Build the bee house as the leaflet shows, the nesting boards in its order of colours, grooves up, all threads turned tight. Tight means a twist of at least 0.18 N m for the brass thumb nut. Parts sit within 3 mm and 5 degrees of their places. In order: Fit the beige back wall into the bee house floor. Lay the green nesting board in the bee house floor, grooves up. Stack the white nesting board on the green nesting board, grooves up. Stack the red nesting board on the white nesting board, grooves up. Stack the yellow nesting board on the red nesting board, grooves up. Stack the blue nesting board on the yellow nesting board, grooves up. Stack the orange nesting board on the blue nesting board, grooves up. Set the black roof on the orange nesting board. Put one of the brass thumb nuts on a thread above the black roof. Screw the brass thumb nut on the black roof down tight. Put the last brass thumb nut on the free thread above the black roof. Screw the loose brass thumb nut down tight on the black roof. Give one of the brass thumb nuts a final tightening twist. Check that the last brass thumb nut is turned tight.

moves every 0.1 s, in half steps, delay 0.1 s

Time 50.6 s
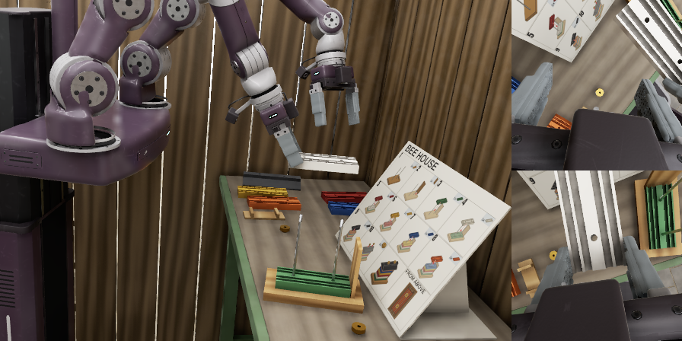C518 R529579511551586498495501400058e465473495 L555565539518593467415498447094e484477566

R489522399500506502500e515502458 L492528404495524495500
R495520411e517508459 L490526412497516495500
R499518426e516508465 L492518433497508497500
R500512441 L493510458
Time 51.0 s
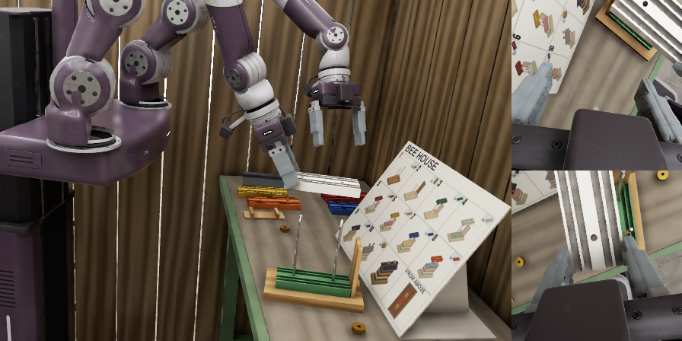C518 R527584490549587496491501400058e466473486 L554572519515591462407500463094e488482557

R501506459 L496504481
R501504478 L497500495500500500500
R500502490498500500500
hold
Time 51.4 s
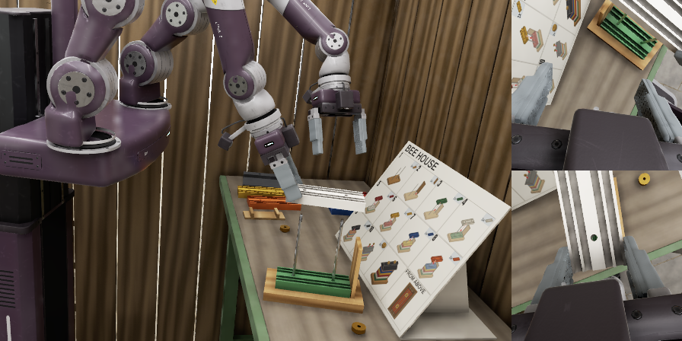C518 R528586481549587496490501400058e468474481 L553573513515591462407500464094e489483554

R498498500
hold
hold
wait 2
R499498504 L499500504
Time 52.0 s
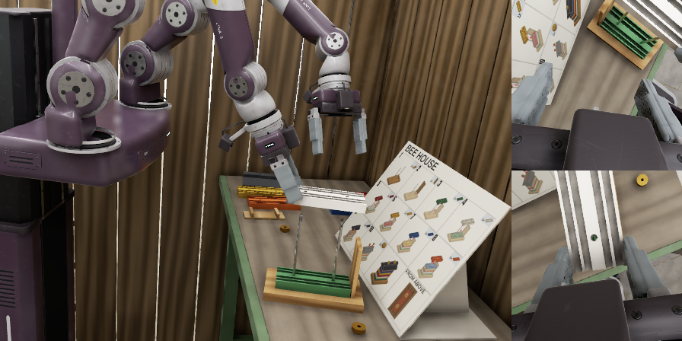C518 R528586480549587495490500400058e468474481 L553573513515591462407500464094e489483554

hold
hold
hold
R496516499498500498500
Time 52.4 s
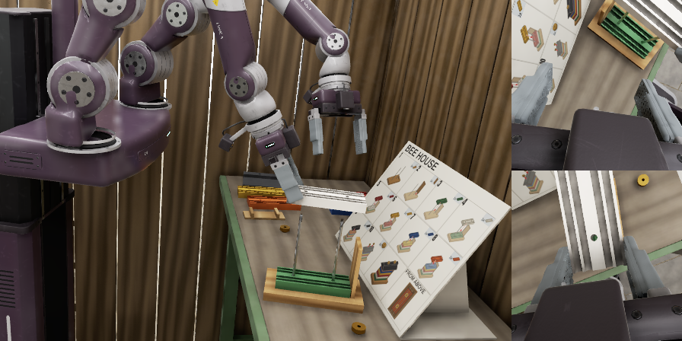C518 R528586480549587495490500400058e468474481 L553574513514591462407500464094e489483554

R493534496
R494532499 L498498502
R498522502
R496516501
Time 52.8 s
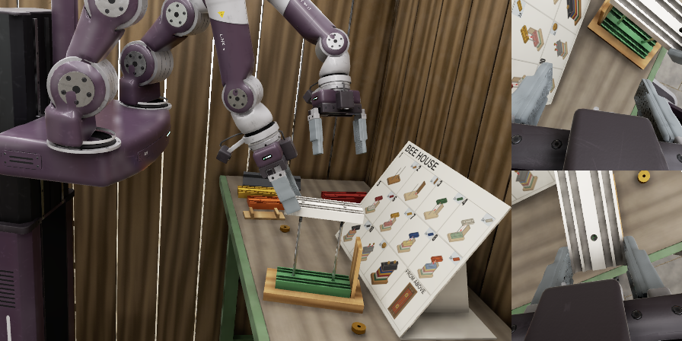C518 R528591480550586495490499400058e472478481 L553573513515591462407500464094e489483554

R496512501
R498506500
R498502500
hold
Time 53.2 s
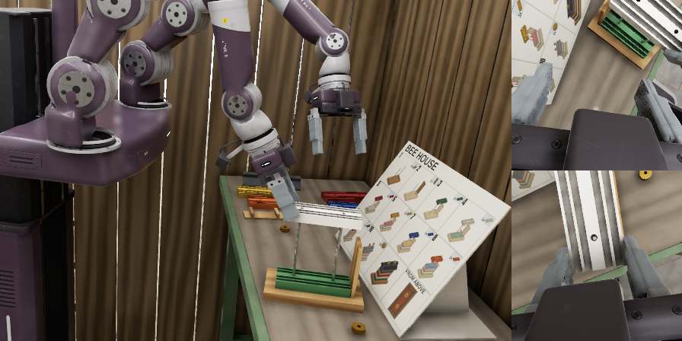C518 R528595480550586495490499400058e475480482 L553573513515591462407500464094e489483554

hold
R498528502
R498558502
R500568500
